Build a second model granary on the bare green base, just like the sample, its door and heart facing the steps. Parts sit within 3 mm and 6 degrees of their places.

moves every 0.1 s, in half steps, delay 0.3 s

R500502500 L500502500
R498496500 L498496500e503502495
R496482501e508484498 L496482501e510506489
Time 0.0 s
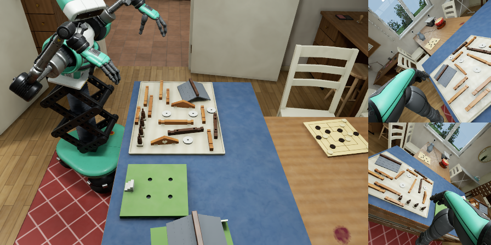C539 R423653497500600501599500487096t515488623i521606624m504606625r487607622l472604602e342666495 L463643590500600500401500513096t515512623i521394624m504394625r487393622l472396602e426624674

R494466501500500498500e510470498 L494466501500500498500e511500485
R496452501e510456499 L494454501e507492480
R496450501e506448500 L496450501e501486479
R498460500e502452500 L498462500e498482482
R500470500e500458500 L502472500e497480488
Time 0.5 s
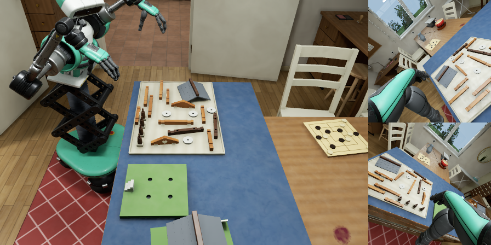C539 R422645498501600501599499487096t515488623i521606624m504606625r487607622l472604602e343661495 L462636590501600500401501513096t515512623i521394624m504394625r487393622l472396602e428624671

R502472500e498460500 L502474501e495478489
R502472500e498458500 L500472500e495478489
R500474500e498460500 L500474500e495480489
R500472500e498460500 L500474500e495480489
R500474502e498460500 L500476502e497482486
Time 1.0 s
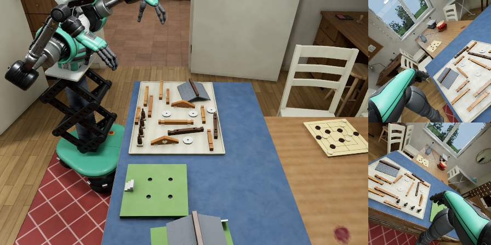C539 R422636498500600501599500487096t515488623i521606624m504606625r487607622l472604602e342652495 L462627590501600500401501513096t515512623i521394624m504394625r487393622l472396602e428621669

R500476502e498462500 L502476500e497484486
R502476500e498462500 L502476500e498484484
R502478500e498462500 L502482501500500502500e500490484
R502488500500500500500e498470500 L502492501e502500485
Re500486500 L502502500e501506489
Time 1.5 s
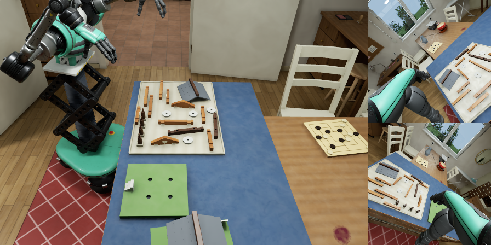C539 R422628498500600501599500487096t515488623i521606624m504606625r487607622l472604602e341642495 L463618590501600500401501513096t515512623i521394624m504394625r487393622l472396602e427617666

Le499502490
hold
hold
hold
B500498500
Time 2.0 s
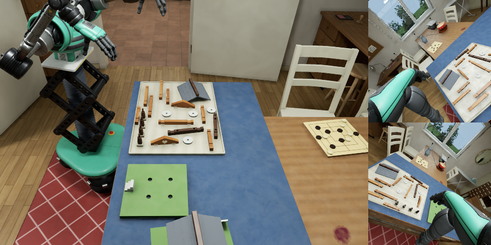C539 R423627497500600501599500487096t515488623i521606624m504606625r487607622l472604602e340640495 L463618589500600500401500513096t515512623i521394624m504394625r487393622l472396602e428618663

B502494500
B504489500
B505483500
B506477500
B508471500
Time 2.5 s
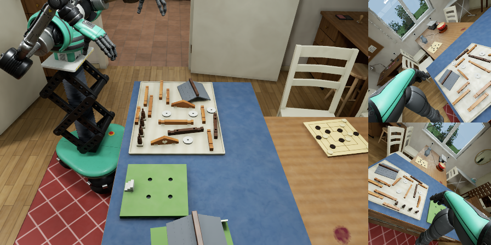C539 R423626496500600500599500487096t515488623i521606624m504606625r487607622l472604602e341639493 L463617588500600499401500513096t515512623i521394624m504394625r487393622l472396602e428618661

R499504496 B510466500
L500502498 B511462500
B512457500
B514453500
B515449501
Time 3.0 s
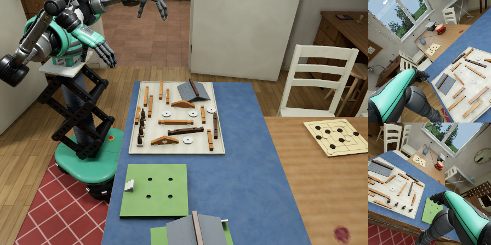C539 R426626479500600501599500487096t515488623i521606624m504606625r487607622l472604602e343639476 L466617571500600499401500513096t515512623i521394624m504394625r487393622l472396602e431618645

B516445500
B516441500
B517439500
B518437501
B519435500
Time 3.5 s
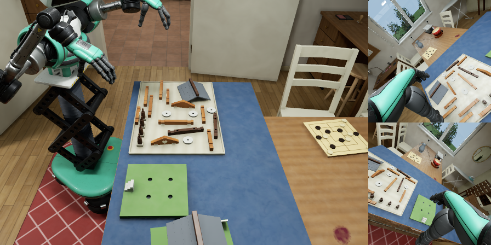C539 R430626454500600500599500487096t515488623i521606624m504606625r487607622l472604602e347639455 L470617546500600499401500513096t515512623i521394624m504394625r487393622l472396602e434618623

B519433500
B520432500
B520432501
B520432500
B519432500
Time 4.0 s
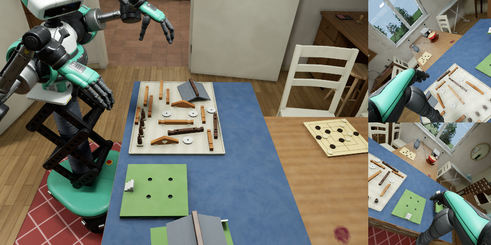C539 R436627415500600501599500487096t515488623i521606624m504606625r487607622l472604602e353639412 L476617507500600500401500513096t515512623i521394624m504394625r487393622l472396602e441618581

B519433500
B518435501
B518438500
B518440500
B517442500
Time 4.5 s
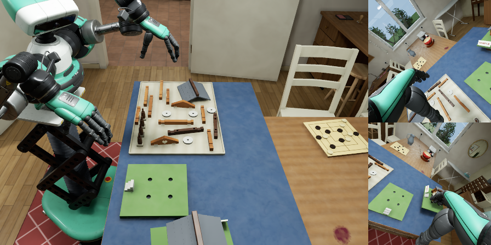C539 R441627382500600501599500488096t515488623i521606624m504606625r487607622l472604602e358639383 L481617474500600500401500513096t515512623i521394624m504394625r487393622l472396602e445618551

B515445501
B514450500
B514454500
B512458500
B511462500
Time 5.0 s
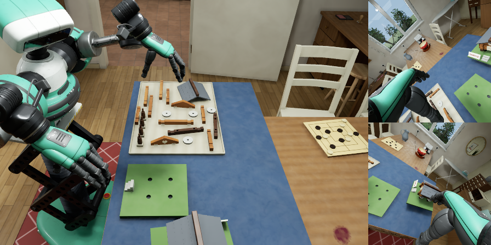C539 R447627350500600501599500488096t515488623i521606624m504606625r487607622l472604602e363639351 L486617442500600500401500513096t515512623i521394624m504394625r487393622l472396602e450618519

B509467500
B508473500
B506478500
B505484500
B503489501
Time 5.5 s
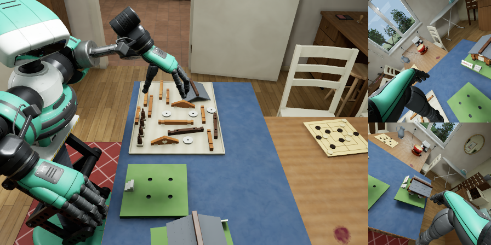C539 R450627329500600501599500488096t515488623i521606624m504606625r487607622l472604602e367639328 L490617421500600500401500513096t515512623i521394624m504394625r487393622l472396602e454618497

hold
hold
hold
hold
hold
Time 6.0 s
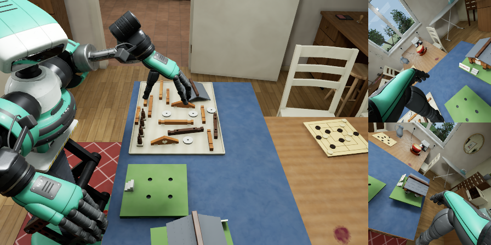C539 R451627323500600501599500488096t515488623i521606624m504606625r487607622l472604602e368639321 L490617415500600500401500513096t515512623i521394624m504394625r487393622l472396602e455618489

hold
hold
Li501500500r500505501
Lm501500500r500528499l501515506
Li502500500m502500500r501560478l505546502
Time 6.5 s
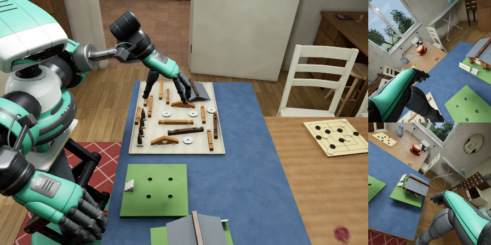C539 R451627323500600501599500488096t515488623i521606624m504606625r487607622l472604602e368639321 L490617416500600500401500513096t515512623i521394624m504394625r487393622l472396602e455618490

Lr502560452l507564478
Lr504536447l506549454
Ll503521458
Li501500500l500500478
Ll500499493
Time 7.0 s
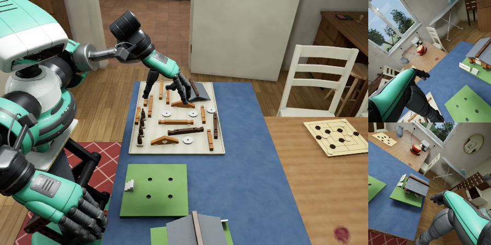C539 R451627323500600501599500488096t515488623i521606624m504606625r487607622l472604602e368639321 L490617416500600500401500513096t515512623i523394624m506394625r490460580l478460584e455618490

L497502505500504500500t500496501i500507501m500504500r500500499l501499496
L490500517500514500500t500490501i500513501m500510500e503492526
L484504533500530500500t500489501i500514501m500512500e506490563
L473514550500546500500t500488500i500512500m500512500e506494596
L467530564500558500500t500488500i500511500m500512500e504512614
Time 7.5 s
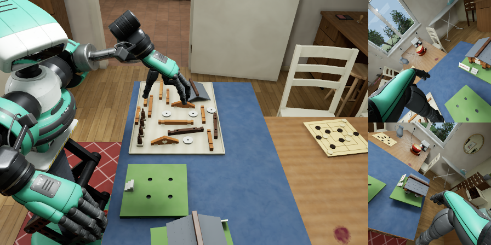C539 R451627323500600501599500488096t515488623i521606624m504606625r487607622l472604602e368639321 L490617416500600500401500515096t515510624i524399625m506396625r490460567l479461560e455618490

L460542572499564502500t500487500i500511500m500512500e503538611
L459550572499566502500t500486500i500511500m500512500
L460558570500568502500t500488500i500512500m500512500
L462560569500568502500t500490500i500512500m500512500
L460568570500568502500t500491500i500506500m500511500
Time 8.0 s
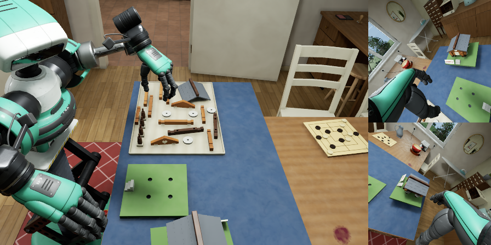C539 R451627324500600501599500488096t515488623i521606624m504606625r487607622l472604602e368640321 L481625433501600500422501563056t515489624i524420626m506417625r490460566l479461559e457626519

L459574572500568502500t500493500i500504500m500505500
L459580572500570502500t500497500m500504500
L460588572500568502500t500501500m500501500
L462598569500566502500t500496499i500504499m500504499r500500499e444556566
L463606567500564502500t499500500i500501500m501500500r499500500
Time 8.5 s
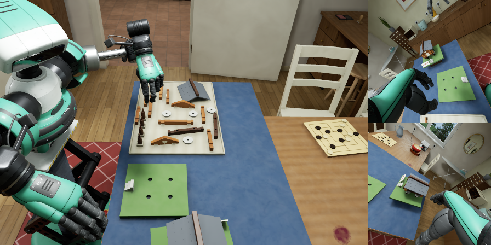C539 R451626324500600501599500488096t515488623i521606624m504606625r487607622l472604602e368640321 L470643451501600500473500596031t515476624i524431626m506430625r490460566l479461559e449646540

L464612563500560502500t500495499i500502499m500502499r500500499e443552545
L469620555500554502500t500500501i500498500m500499500r500500501e447552534
L474624546500544502500r501500500
L480622536500536502500r500500501
L484618527502526500500
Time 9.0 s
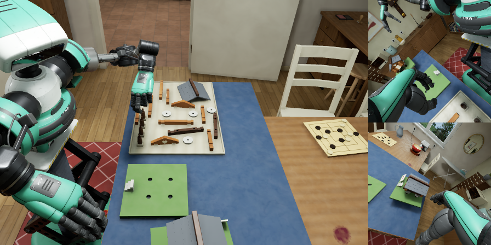C539 R451627324500600501599500488096t515488623i521606624m504606625r487607622l472604602e368639321 L461670468501600499527500596026t515474624i524434625m506433625r490460566l479461559e434661555

L490604519502516500500r499500500
L494584510500508500500
L497560505500504500500
L498538500
L500522500
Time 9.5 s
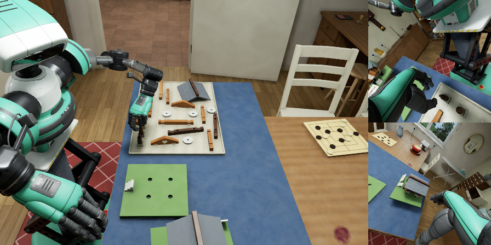C539 R451627324500600501599500488096t515488623i521606624m504606625r487607622l472604602e368639321 L458696474500600500547500589028t515475625i524432625m506432625r490460566l479461559e425667560

hold
hold
hold
L502516500
L504532499
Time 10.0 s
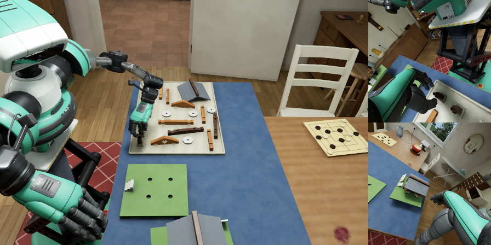C539 R451627323500600501599500488096t515488623i521606624m504606625r487607622l472604602e368639321 L457703475500600500547500588028t515475625i524432625m506432625r490460566l479461559e422669560

L504544499
L502546500
L500540500
L500528500t500495499i500502500m500502500
L500518500t500493499i500504500m500504500
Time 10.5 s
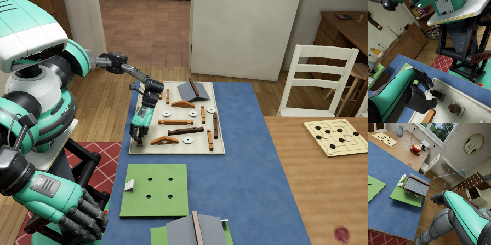C539 R451627323500600501599500488096t515488623i521606624m504606625r487607622l472604602e368639321 L458711474500600500547500588028t515475625i524432625m506432625r490460566l479461559e421672559

hold
L500504500t500496500i500504500m500504500
L500504500t500497500i500504500m500504500
Lt500497500i500504500m500504500
L500498500t500501500i500502500m500504500
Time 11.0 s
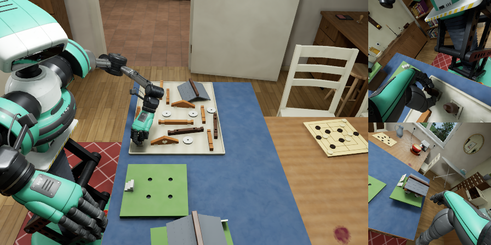C539 R451627323500600501599500488096t515488623i521606624m504606625r487607622l472604602e368639321 L458715474500600500547500588018t515468624i524436625m506436625r490460566l479461559e421673559

L500486500i500499500m500504500
L500474500m500504500
L500476500m500504500
L500484500m500504500
L500492500m500504500
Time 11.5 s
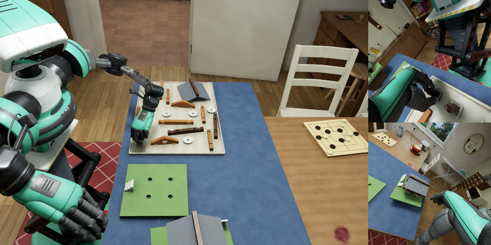C539 R451627323500600501599500488096t515488623i521606624m504606625r487607622l472604602e368639321 L458712474500600500547500588015t515469624i524437625m506442625r490460566l479461559e421672559

Lm500504500
Lt500497500i500501500m500500499
Lt501491498i499505499m500502499r500499498l500500499
Lt500495500i500505500m500502500r501500500l500500501
Lt500496500i500505500
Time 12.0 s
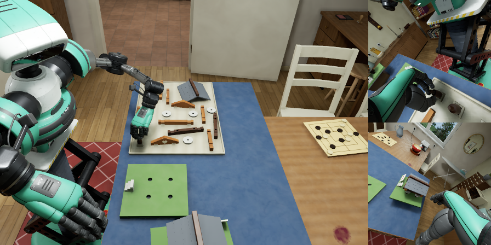C539 R451627323500600501599500488096t515488623i521606624m504606625r487607622l472604602e368639321 L458709474500600500547500588012t515469624i524436625m506447625r490460566l479461559e422671559

L500504500i500503500r500500501l500500501
Lt500497500i500505500
Lt500496500i500505500
Lt500501500i500505500
Lt500499500i500505500
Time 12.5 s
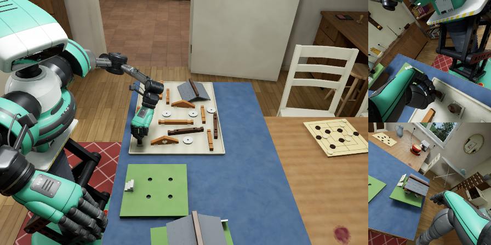C539 R451627323500600501599500488096t515488623i521606624m504606625r487607622l472604602e368639321 L458710474500600500547500588002t515463624i524442625m506449625r490460566l478461560e422671559

Lt501492497i499504498m500502499r500500499l501500499
L500498502t500495499i499501499m500501499l500500499
L500486502t500499500i500499500m500499500r500500501l500500501
L500476502t500502500i500499500r500500501l500500501
L498474500t501503500i500498500m500497501
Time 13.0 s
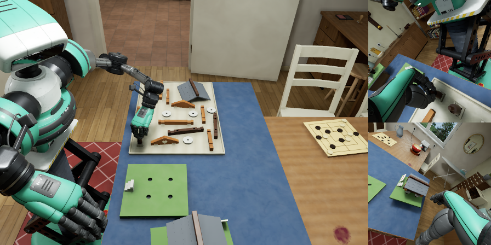C539 R451627323500600501599500488096t515488623i521606624m504606625r487607622l472604602e368639321 L458709474500600500547500588000t515461624i524444626m506450624r490460566l479461559e422671559

L498480500t501503500i500497499m500497500
L500484500t501504500i500496500m500496500
Lt500508500i500492500m500489500
L500504500t500511500i499490500m500485501l500500499
Lt500508500e503492503
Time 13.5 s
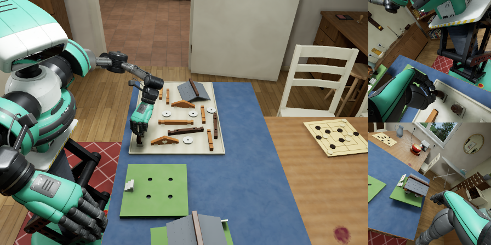C539 R451627323500600501599500488096t515488623i521606624m504606625r487607622l472604602e368639321 L458703475500600500547500588007t515465624i524441626m506447625r490460567l479461560e423670560

L498506500t500504500
Li500499500
hold
hold
hold
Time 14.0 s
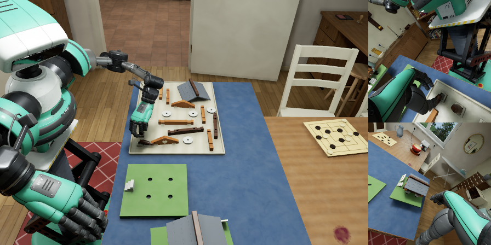C539 R451627323500600501599500488096t515488623i521606624m504606625r487607622l472604602e368639321 L458704475500600500547500588029t515475624i523431626m506432626r490460567l478461559e423669560

hold
L508480498
L515458494
L527452491
L536462489
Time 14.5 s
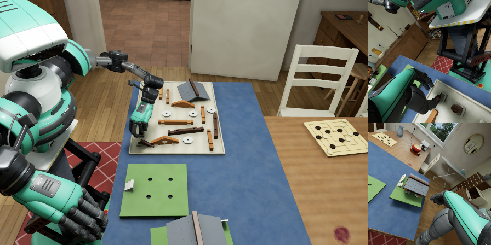C539 R451627324500600501599500488096t515488623i521606624m504606625r487607622l472604602e368639321 L458702475500600500547500588029t515475624i524431626m506432626r490460567l478461559e423669560

L532480490
L521496493
hold
L502502500
hold
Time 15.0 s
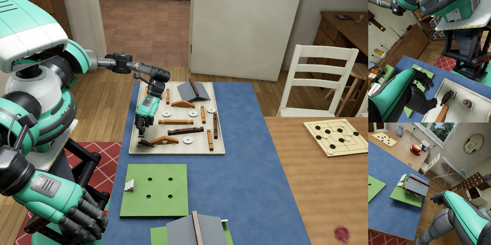C539 R451627323500600501599500488096t515488623i521606624m504606625r487607622l472604602e368639321 L465694472500600500547500588029t515475624i524431626m506432626r490460567l478461559e430669554

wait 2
Lt500504501i500495501m500504497
Lt500515502i498482502m499517486
Lt500527501i495473501m499525467
Lt500531498i495470497m500518461
Lt500524497i494480496m501508465
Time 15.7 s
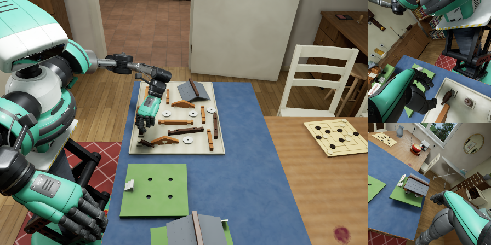C539 R451627323500600501599500488096t515488623i521606624m504606625r487607622l472604602e368639321 L466694472500600500547500588031t515477625i524429626m506434624r490460567l478461559e430669554

Li496489497m501502483
Lm501502493
Lm500500496
Lt500494501i499502501
L500502500503498503500t500488501i499507501
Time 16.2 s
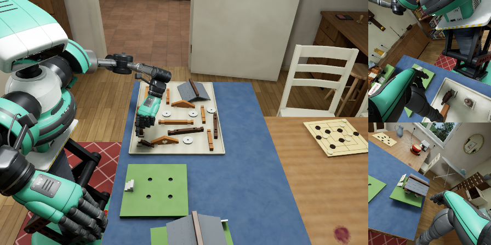C539 R451627323500600501599500488096t515488623i521606624m504606625r487607622l472604602e368639321 L466694472500600500547500588071t515511623i516395624m506457578r490460567l478461559e430669554

L500504500504498509500t500485501i499512501
L502506500507496513500t500487500i500513500
L501506498508496515500t500488500i500511500
L504508499509494518500t500487500i500511500
L504510499509492520500t500486500i500513500
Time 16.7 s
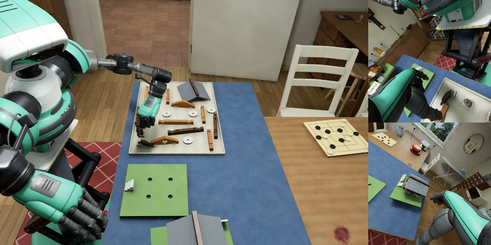C539 R451627323500600501599500488096t515488623i521606624m504606625r487607622l472604602e368639321 L466694472496600502546500589053t515499624i515406626m506456574r490460567l478461559e432669553

L504514499510492522500t500488500i500512500
L502514500510492524500t500490500i500512500
L503516497511492526500t500501500i500502500r500500499
L503516497511492526500t500495499i501508499m500500498r500500498l501500499
L504520499511492526500t500499500i500504500m500500501r500500499l501500500
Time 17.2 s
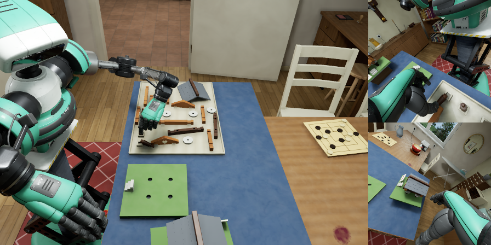C539 R451627323500600501599500488096t515488623i521606624m504606625r487607622l472604602e368639321 L466696472478597510541500591025t515480624i515424625m506457574r490460567l478461559e436671547

L504522501511490526500i500504500m500500501
L504524501511490526500t500492498i500508498m500500499r500500499l500500499
L502524501509492527500t500499500i500501500m500499500r500500501l500500501
L502526500508492525500t500494499i500506499m500500499r500500499l500500499
L502528500508494523500t500503501i500496501m500500501r500500501l500500501
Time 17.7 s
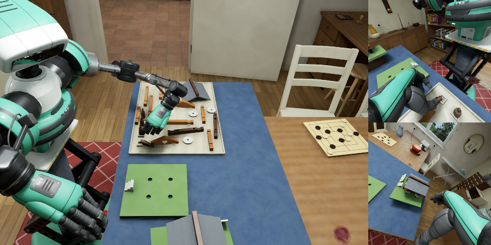C539 R451627323500600501599500488096t515488623i521606624m504606625r487607622l472604602e368639321 L466700472456588516534500594018t515477624i515431625m506457574r490460565l479461559e439673542

L502530500505494519500m500500501
L502530501504494516500
L500530500503496514500i499499500
L500530500502498510500
L500526500501498506500
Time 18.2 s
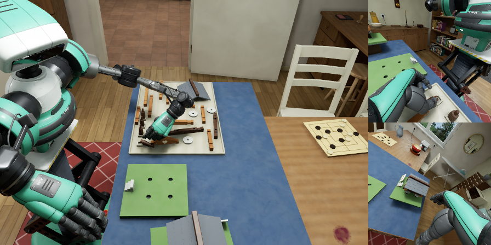C539 R451627323500600501599500488096t515488623i521606624m504606625r487607622l472604602e368639321 L466706472437575518528500596015t515474624i516433625m506457574r490460566l479461559e440676537

L500520500
L500514500
L500512500500500500500
hold
hold
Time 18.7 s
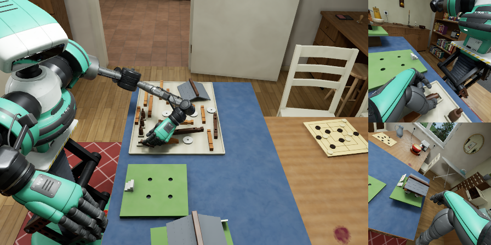C539 R451627323500600501599500488096t515488623i521606624m504606625r487607622l472604602e368639321 L466712472430569518525500597017t515475624i515431625m506456574r490460566l479461560e440678534

hold
L500514502
L500526502502500500500
L500528502
L500524500e502496500
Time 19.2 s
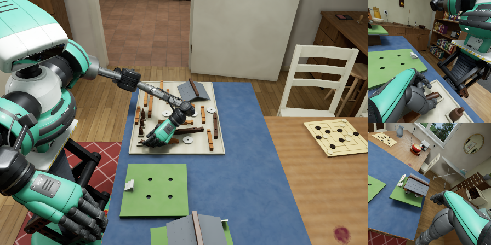C539 R451627323500600501599500488096t515488623i521606624m504606625r487607622l472604602e368639321 L466713472430569518525500597017t515475624i515431625m506456574r490460566l479461560e440679534

L500520500
L500514500t500497500i500502500
L500510500t500495500i500504500
hold
L500504500t500496500i500504500
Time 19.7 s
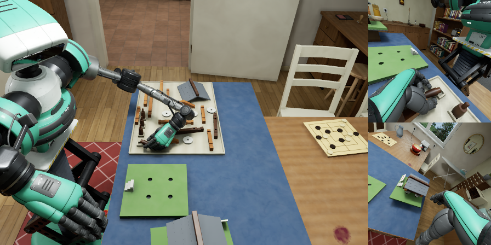C539 R451627323500600501599500488096t515488623i521606624m504606625r487607622l472604602e368639321 L466719472430569518525500597017t515475624i515431625m506456574r490460566l479461560e440679533

L500504500t500496500i500504500
Li500504500
L500502500t499496500i500504500
Lt500499500i500502500
L500500500t500494498i501506498m500500498r500500498l500500499
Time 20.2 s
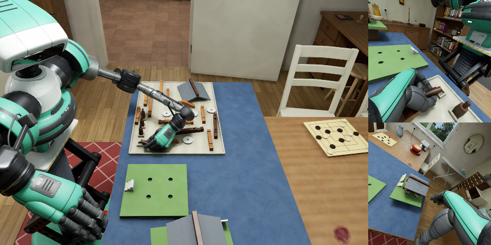C539 R451627323500600501599500488096t515488623i521606624m504606625r487607622l472604602e368639321 L466720472430569518525500597007t515469624i515437625m506456574r490460566l479461560e440679533

L500486500t501489496i502511496m500500497r500500497l501500497
L500472500t501488496i502512496m500500497
L500472500t502487496m500500497r500500497
L500480500i502512496m500500497r500500497l501500498
Lm500500497l500500498
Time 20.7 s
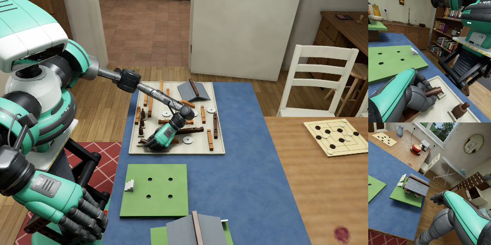C539 R451627323500600501599500488096t515488623i521606624m504606625r487607622l472604602e368639321 L466718472430569518525500597005t515468624i516439625m506456572r490460564l479461558e440679533

Lt501487496m500500497r500500497l500500498
Lt501486496m500500497r500500497l500500498
L500502500m500500497l500499498
Lm500500497r500499498l500499498
Le509476512
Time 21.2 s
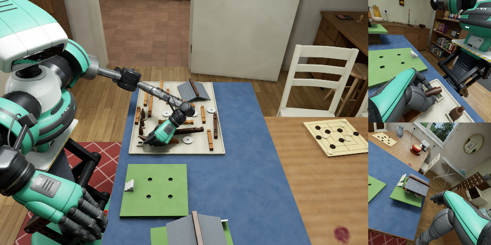C539 R451627323500600501599500488096t515488623i521606624m504606625r487607622l472604602e368639321 L466714472430569518525500597005t515467624i516439625m506456567r490460560l479460554e441678534

Li502513496m500499497r500499498l500499498e517456518
L502500501e519448518
Le518450516
Lt502487496r499498499e518450512
Le517450510
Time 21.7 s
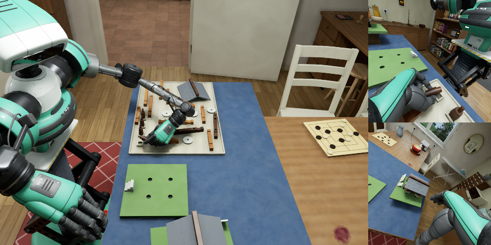C539 R451626323500600501599500488096t515488623i521606624m504606625r487607622l472604602e368639321 L466714472430569519525499597005t515467624i516439625m506455563r490459557l478459551e443671536

Le516446506
Le517448502
Le515446500
Le516450496
Le515450492
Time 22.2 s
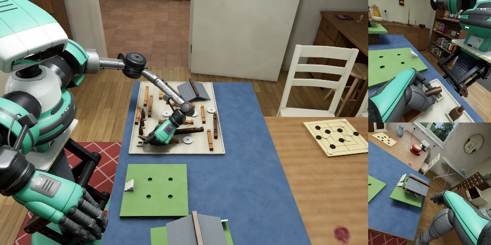C539 R451627323500600501599500488096t515488623i521606624m504606625r487607622l472604602e368639321 L466714472430569519525499597005t516467624i516439625m506455563r490458556l478459551e447661538

L500502498e514450488
Le513448486
Le515448480
Le512450481
L502500500498500499500
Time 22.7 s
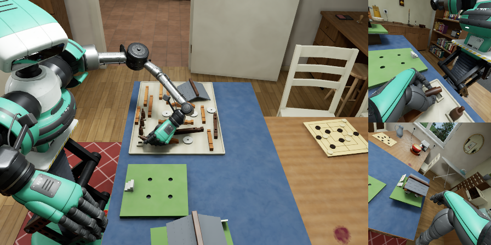C539 R451626323500600501599500488096t515488623i521606624m504606625r487607622l472604602e368639321 L466714472430569519525499597005t516467624i516439625m506455563r490458556l478459551e451649535

hold
hold
L500500500
L504490493498496492500
L508482483497494480500e485480531
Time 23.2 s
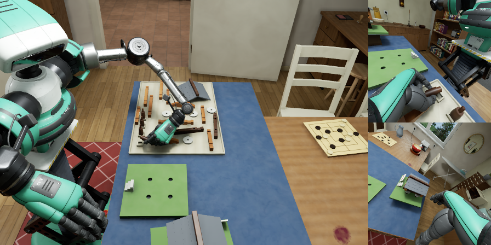C539 R451627323500600501599500488096t515488623i521606624m504606625r487607622l472604602e368639321 L466714472430570518525500597005t516467624i516439625m506455563r490458556l478459551e454641532

L512478472494490467500e478482545
L516480465491488457500e473488550
L519484460490486451500e473490548
L520488458491484449500e475478539
L520490456493484446500
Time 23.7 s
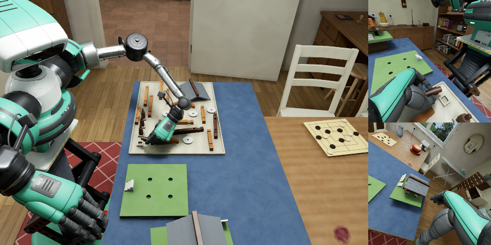C539 R451627323500600501599500488096t515488623i521606624m504606625r487607622l472604602e368639321 L469710467446584511519499598005t516467624i516439625m506455563r490458556l478459551e450638539

L521492453494484446500
L519496454494484446500
L520498456497484447500e495448497
L516498459498486451500e500444485
L515500463499488455500e504448476
